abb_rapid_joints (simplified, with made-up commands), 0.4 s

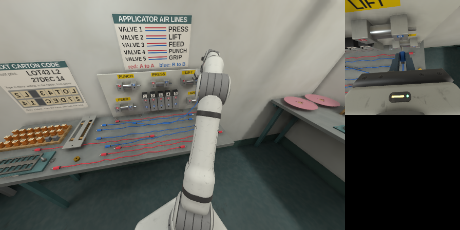R joints 43 31 60 14 63 -29, 608 -452 278, 46 -14 -88, -31 -95 0, 15. Torso joints 375. Base. Head -29 37. Camera 0 108 601, 70 -39 -60, -49 -87 0
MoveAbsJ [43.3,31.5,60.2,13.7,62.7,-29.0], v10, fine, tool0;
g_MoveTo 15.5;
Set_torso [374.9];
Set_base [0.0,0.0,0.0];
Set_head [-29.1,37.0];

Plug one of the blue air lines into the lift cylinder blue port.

MoveAbsJ [43.0,32.6,58.2,13.5,63.5,-28.4], v20, fine, tool0;
g_MoveTo 0.0;
Set_base [-0.2,0.0,0.0];
